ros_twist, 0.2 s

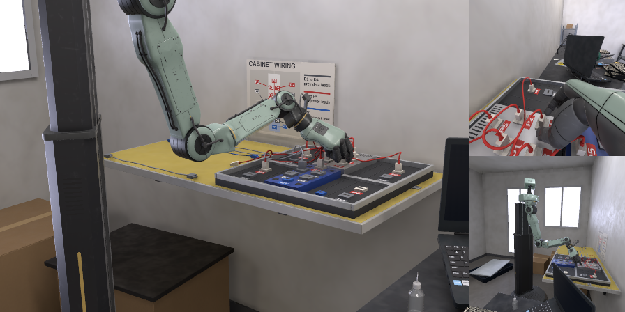R 667 219 74, 46 35 -82, 60 -80 0, 16, tips 20 32 148, 20 81 150, 8 53 80, -14 49 73. Base. Camera 61 -1481 531, 15 96 -24, 99 -16 -2

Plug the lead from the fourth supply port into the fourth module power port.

twist: {linear: {x: -0.009, y: -0.004, z: 0.017}, angular: {x: 0.00, y: 0.00, z: 0.00}}
gripper: {position: 0.015}
thumb: {thumb_x: 0.000, thumb_y: 0.000, thumb_z: 0.000}
index: {index_x: 0.004, index_y: -0.008, index_z: 0.002}
middle: {middle_x: 0.000, middle_y: 0.004, middle_z: 0.017}
ring: {ring_x: 0.000, ring_y: 0.001, ring_z: 0.012}
cmd_vel: {linear: {x: 0.000, y: 0.000}, angular: {z: 0.00}}
